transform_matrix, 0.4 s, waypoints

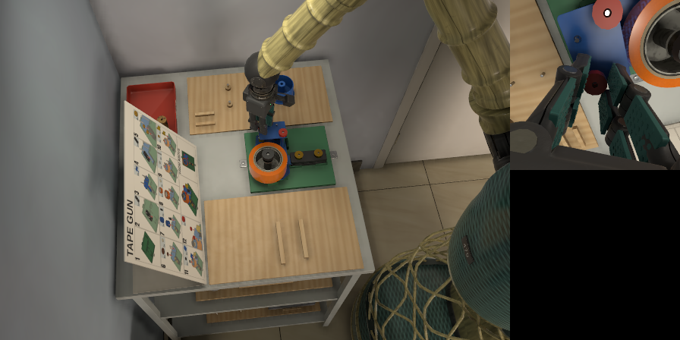R 622 -441 113, 1 0 -100, 53 85 1, 21. Base. Camera 682 320 1286, -2 -46 -89, -100 7 -1
matrix: -0.850 0.527 0.008 0.622 0.527 0.850 0.004 -0.441 -0.005 0.008 -1.000 0.113; gripper: 0.021
base: 0.000 0.000 0.000

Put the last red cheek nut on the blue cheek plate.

matrix: -0.172 0.985 0.006 0.621 0.985 0.172 -0.001 -0.441 -0.002 0.006 -1.000 0.111; gripper: 0.012
